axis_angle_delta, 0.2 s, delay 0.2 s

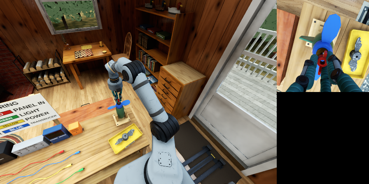R 625 19 273, -1 1 -100, -48 -88 0, 21. Camera 15 132 925, 65 -32 -69, -44 -90 0

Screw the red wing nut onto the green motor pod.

position: 0.0 0.1 -0.3; rotation: -0.64 -0.77 -0.07 0.4; gripper: 1.4
